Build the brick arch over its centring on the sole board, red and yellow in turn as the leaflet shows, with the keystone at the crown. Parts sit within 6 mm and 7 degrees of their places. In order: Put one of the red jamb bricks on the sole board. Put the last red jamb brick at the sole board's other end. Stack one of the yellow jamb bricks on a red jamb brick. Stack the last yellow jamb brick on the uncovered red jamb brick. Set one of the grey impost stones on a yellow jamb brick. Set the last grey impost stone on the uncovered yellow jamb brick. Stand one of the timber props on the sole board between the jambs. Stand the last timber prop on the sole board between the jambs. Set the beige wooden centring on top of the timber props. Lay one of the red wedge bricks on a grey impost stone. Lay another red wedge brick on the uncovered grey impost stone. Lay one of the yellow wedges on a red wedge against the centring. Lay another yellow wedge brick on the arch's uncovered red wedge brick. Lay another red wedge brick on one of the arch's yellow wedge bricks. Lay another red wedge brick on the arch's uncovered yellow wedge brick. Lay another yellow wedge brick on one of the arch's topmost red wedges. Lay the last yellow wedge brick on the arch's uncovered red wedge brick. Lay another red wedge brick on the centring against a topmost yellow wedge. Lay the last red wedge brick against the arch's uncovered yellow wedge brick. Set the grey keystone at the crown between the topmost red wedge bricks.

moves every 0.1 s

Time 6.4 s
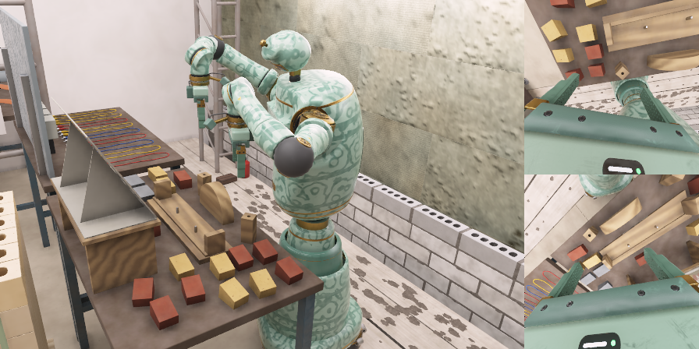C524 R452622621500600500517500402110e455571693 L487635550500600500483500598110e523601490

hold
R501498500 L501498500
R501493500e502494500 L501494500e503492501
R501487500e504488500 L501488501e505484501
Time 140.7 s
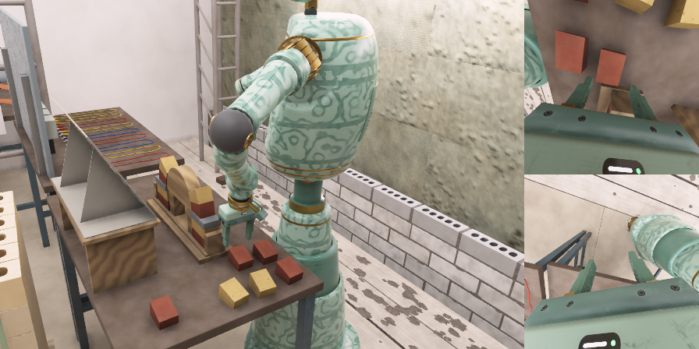C524 R487662694500600500590500455059e540578734 L488687532493599510416500445065e489581475

L506508498
L503504498
L502502499
hold
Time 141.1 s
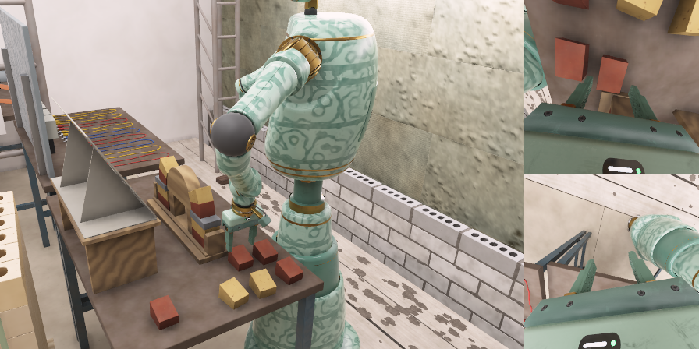C524 R487662694500600500590500455059e540578734 L490690531492599511416500445065e489583475

hold
L500500500
hold
L500502500
L500512501500500501500
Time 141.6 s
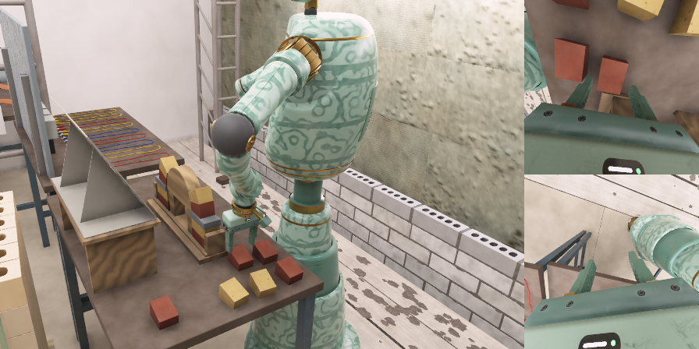C524 R487662694500600500590500455059e540578734 L490691531492599511416500445065e489583475

L500523503
L499526503
L498523502
L499516501
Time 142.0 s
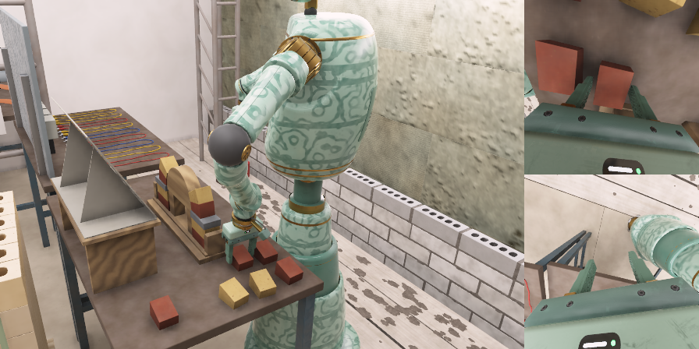C524 R487662694500600500590500455059e540578734 L490702532492599511416499445065e487590480

L499508501500500500479
L500503501
L500502500
hold
hold
L500501500500500500493
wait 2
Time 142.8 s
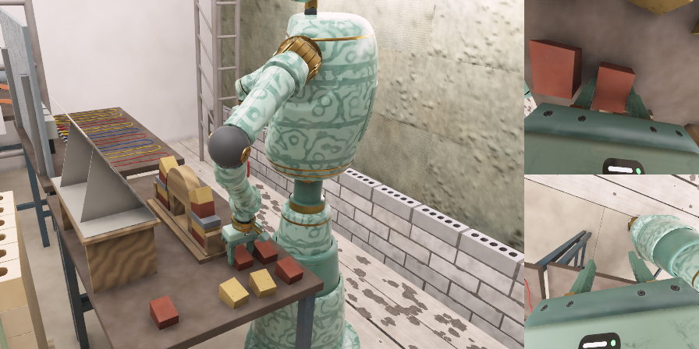C524 R487662694500600500590500455059e540578734 L489703532492599511416499445050e487592481

L501490500
L502478500
L506465504
L509458511502500501500
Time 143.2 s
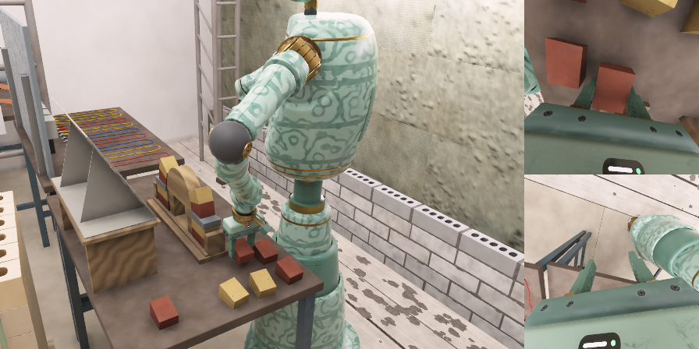C524 R487662694500600500590500455059e540578734 L491694533492599511416499445050e488587478

L508462526505500503500
L504469540506500504500
L496475547507500505500
L487478550507500505500
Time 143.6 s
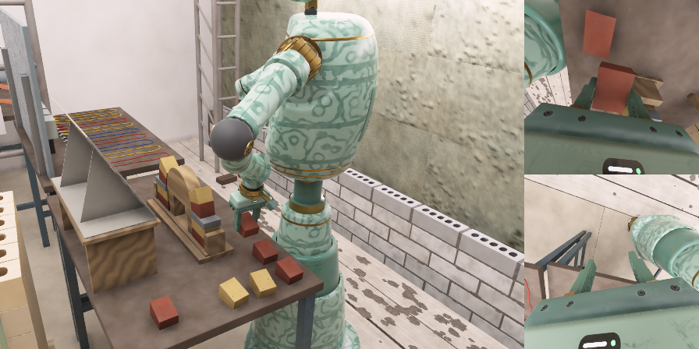C524 R487662694500600500590500455059e540578734 L492680548486597519416499445050e488587478

L482479549507501504500
L478478547507501504500
L475477544506500504500
L473476542505500504500e474504524
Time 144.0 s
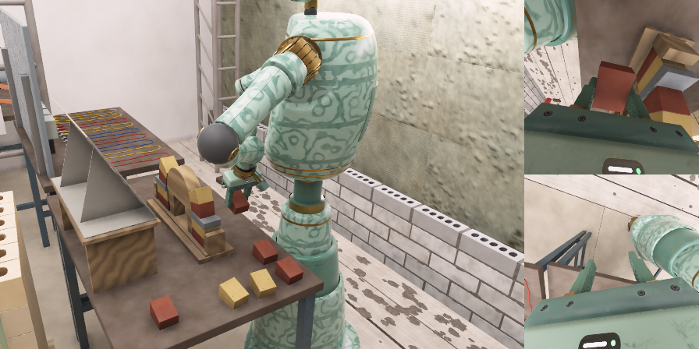C524 R487662694500600500590500455059e540578734 L483671568481594528416499445049e479592487

L472475541506500504504e474500525
L471475541506500504500e476499525
L471477541506500504500
L470478541506500504500
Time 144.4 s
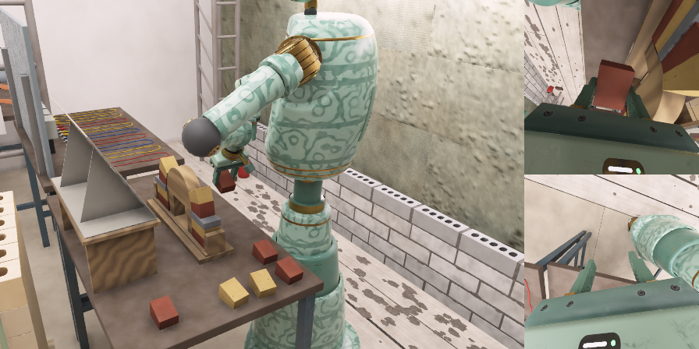C524 R487662694500600500590500455059e540578734 L471661587476590536416499445050e469593499

L469479542507500505500
L469480541508500505500
L466481539508500505500
L463482536508500506500
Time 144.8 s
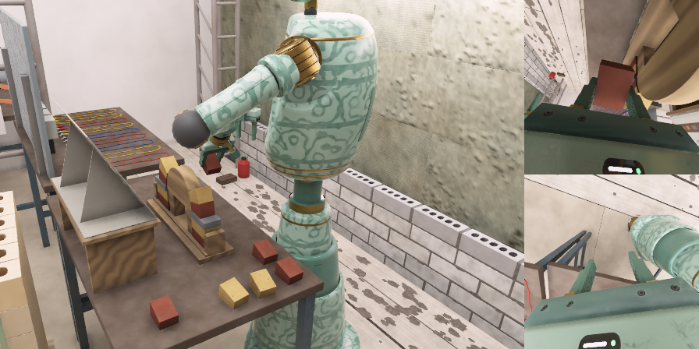C524 R487662694500600500590500455059e540578734 L457653605470584545416500445050e461591510

L457484527508500506500
L453488516507500505500
L455494502505500503500
L461498492503500503500
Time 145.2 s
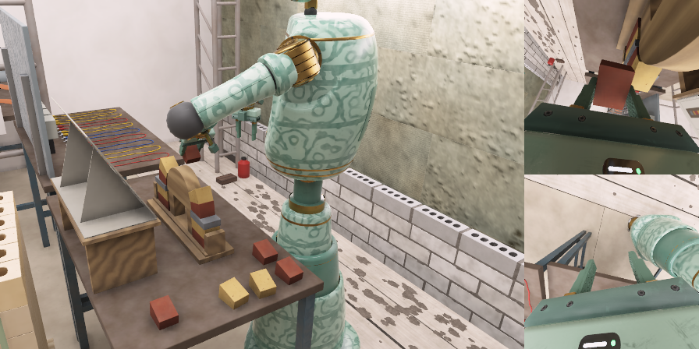C524 R487662694500600500590500455059e540578734 L438648613465578553416500445050e458588514

L471501487502500502500
L480503487
L487503490
L491502493
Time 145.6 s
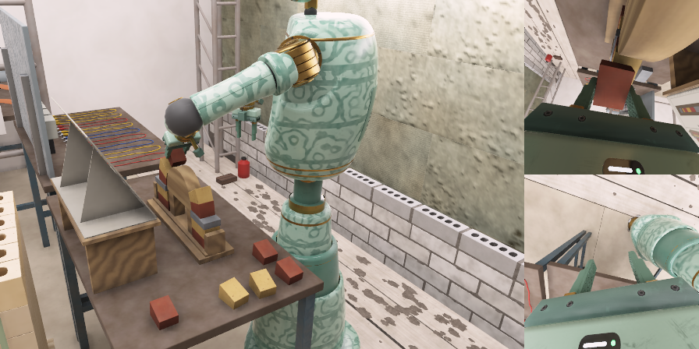C524 R487662694500600500590500455059e540578734 L429650609464576554416500445050e458585511

L495501495
L497500496
L498500497
L498500498
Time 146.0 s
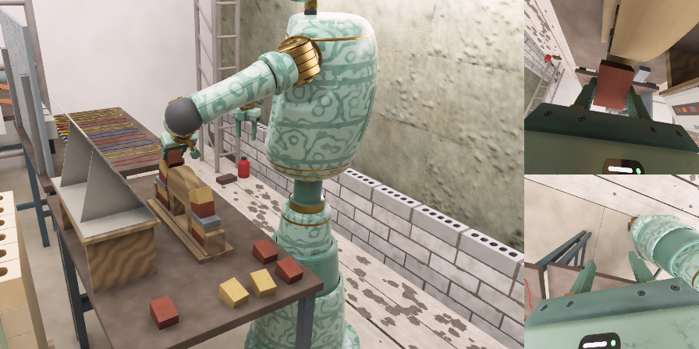C524 R487662694500600500590500455059e540578734 L427650607464576554416499445050e458584510

L498500499
L499499499
L500499499
hold
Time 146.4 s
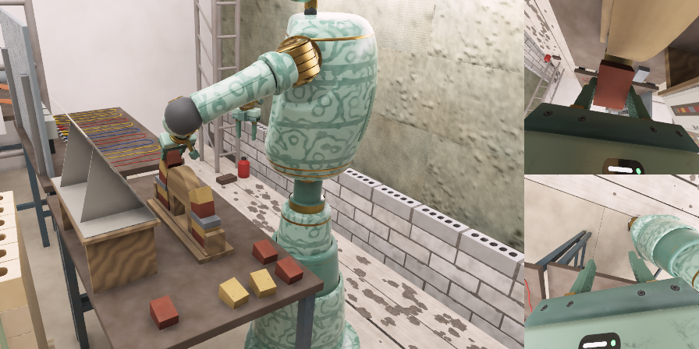C524 R487662694500600500590500455059e540578734 L426650607464576554416500445050e458584510

hold
L501500499
L501501498501499501500
L501502497
L501503497500500501500
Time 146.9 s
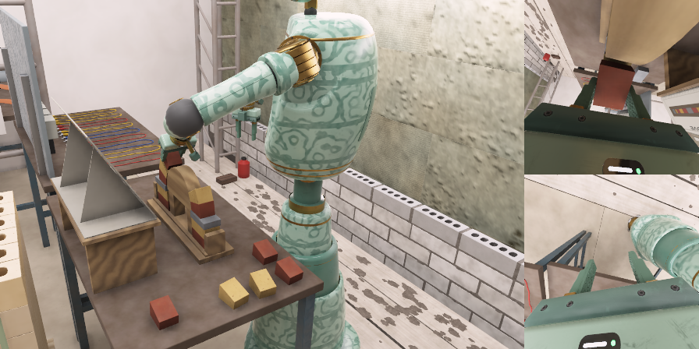C524 R487662694500600500590500455059e540578734 L426651606463575554417499445050e459585509

L500503498500500501500
L500503499
L500503500
L501503500
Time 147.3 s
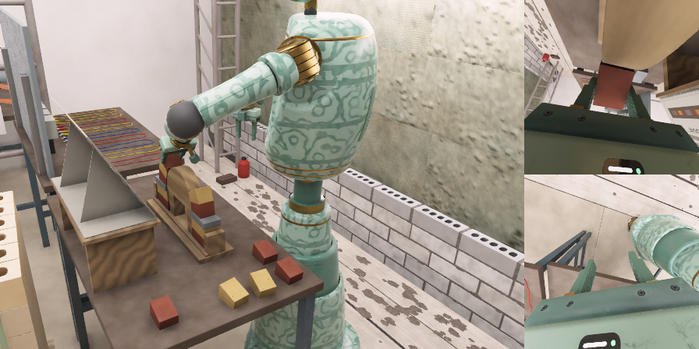C524 R487662694500600500590500455059e540578734 L426653606463575554417499445050e459586509

L500502500500500500515
L500501500
hold
hold
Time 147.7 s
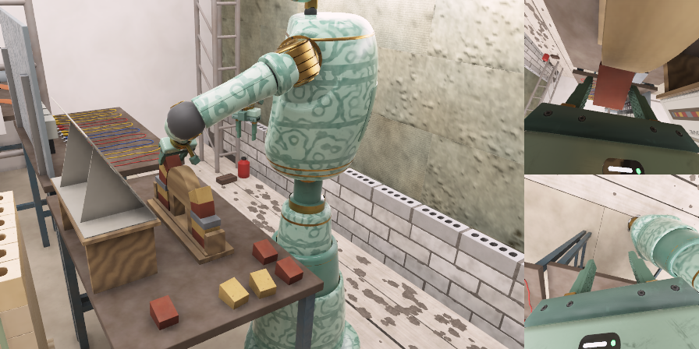C524 R487662694500600500590500455059e540578734 L426654606463575554417499445065e459587510

hold
hold
L505490494
L510481486500499500500
L515476475500495496500
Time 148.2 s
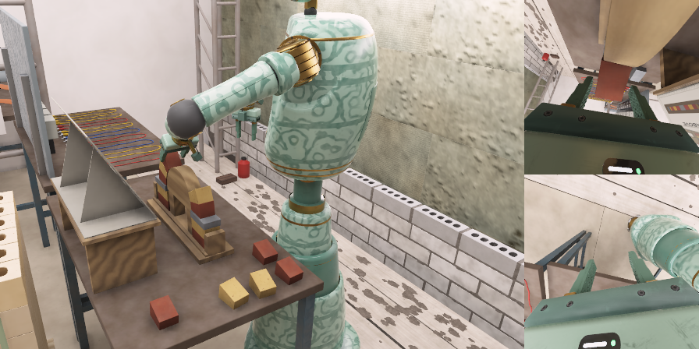C524 R487662694500600500590500455059e540578734 L429649602462575554418499443065e460584506

L520476466501491491500
L521481458502484486500
L521491454503478481500
L520499453503474479500
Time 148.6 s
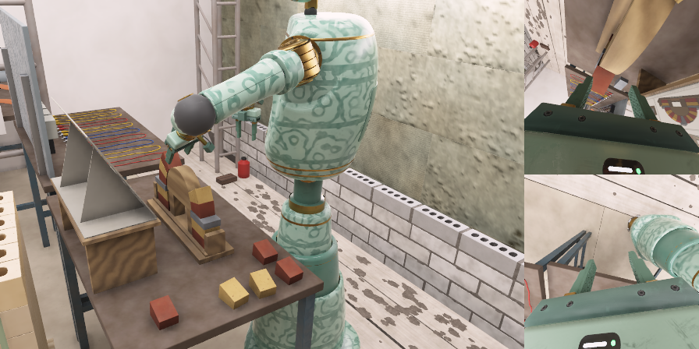C524 R487662694500600500590500455059e540578734 L437642583466582547438518424065e467577491

L519504453502473479500
L517508454501472479500
L516511454500471480500
L515514454500471481500
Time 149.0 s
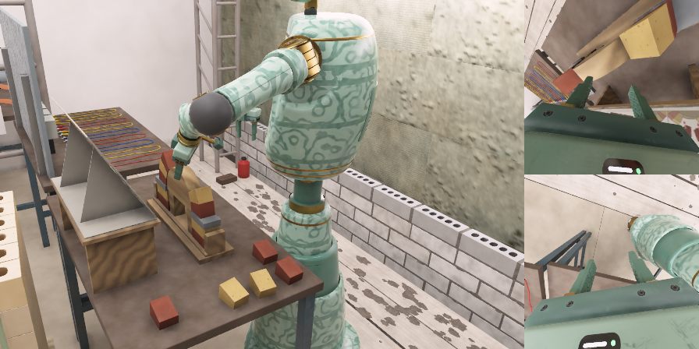C524 R487662694500600500590500455059e540578734 L444646563474590536481532407065e478573480

L515515453499470482503
L514516453498470483500
L513517454498470484500
L511517454497469486500
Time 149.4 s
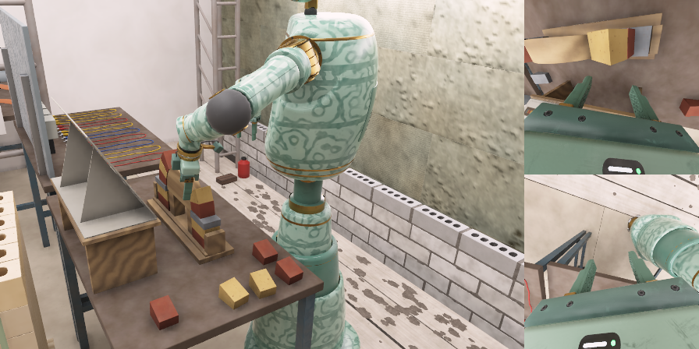C524 R487662694500600500590500455059e540578734 L449653543483596524532528410068e487570472

L510518453496468487500
L509518453495469488500
L508519453495468488500
L506520454494468490500
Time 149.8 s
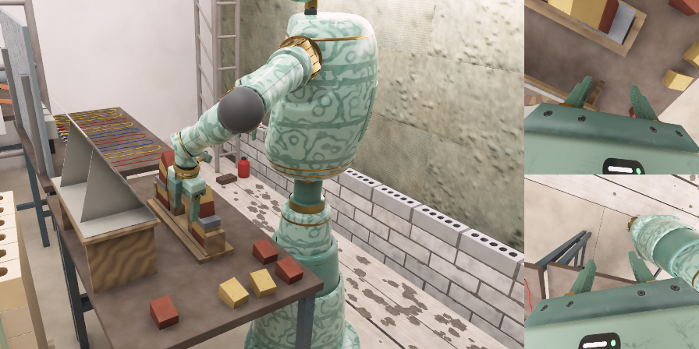C524 R487662694500600500590500455059e540578734 L452661523492599511574513435068e494567469

L505521453493468491500
L503521454493469492500
L500522454492468493500
L497523455491468494500
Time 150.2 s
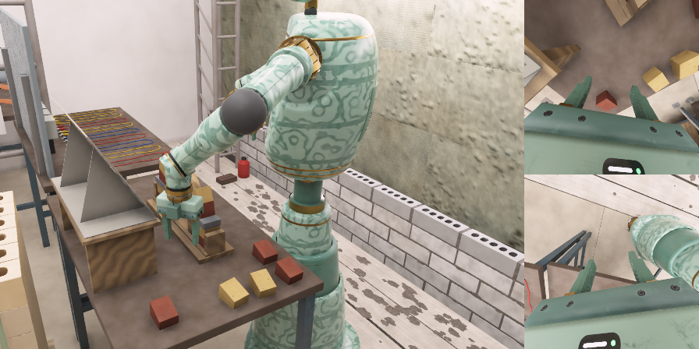C524 R487662694500600500590500455059e540578734 L453670502501600498597498477068e495568468

L495523457490468495500
L492524458489468496500
L489525460489468498500e480513512
L488524464489471499500e479515514
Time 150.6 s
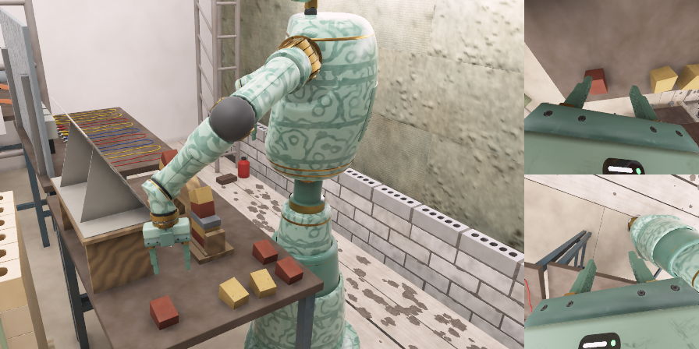C524 R487662694500600500590500455059e540578734 L449681484510598485597494525068e490573472

L486522468489473500500
L490518476491479500500
L492513483493485501500
L494508490495491501500
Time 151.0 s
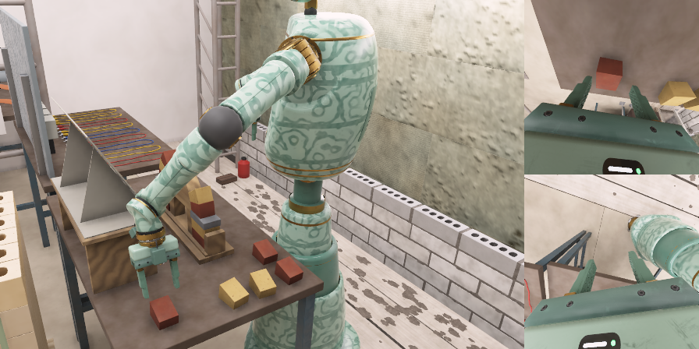C524 R487662694500600500590500455059e540578734 L444688475515596477585499553068e483580478

L497505495497495500500
hold
hold
hold
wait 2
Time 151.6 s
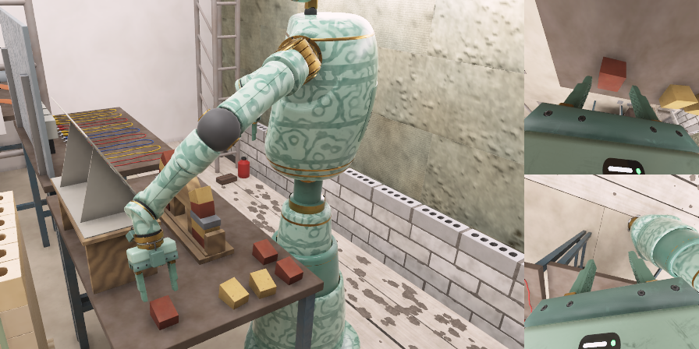C524 R487662694500600500590500455059e540578734 L444689474516596476584500555068e482582480

L499500500
L499500501
hold
hold
hold
